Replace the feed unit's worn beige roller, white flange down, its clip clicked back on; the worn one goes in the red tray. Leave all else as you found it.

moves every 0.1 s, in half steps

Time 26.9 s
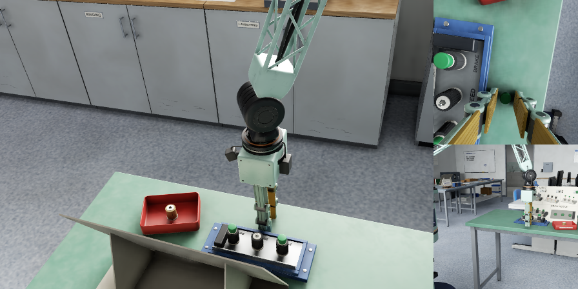C539 R503722453500600500535500594027e555532463

hold
hold
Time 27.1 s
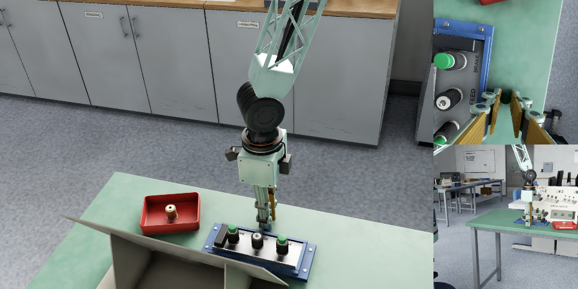C539 R503722453500600500535500594019e555532463

hold
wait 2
R500486500
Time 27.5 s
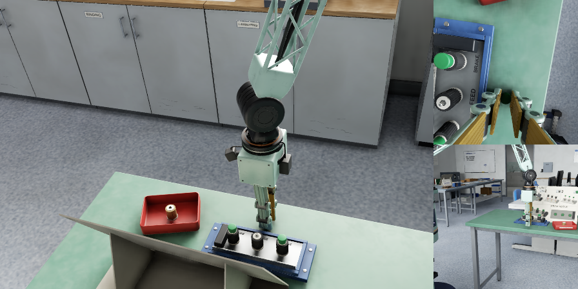C539 R503722453500600500535500594019e555532463

R500468500
R500438500
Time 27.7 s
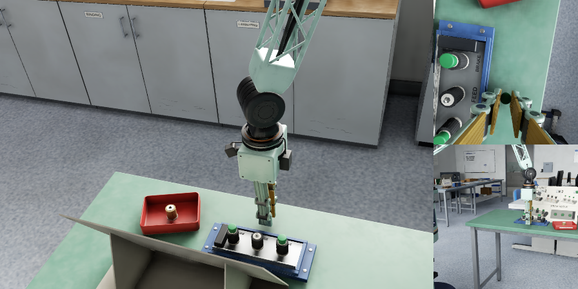C539 R503718453500600500535500594019e556530463

R497420496
R495418481
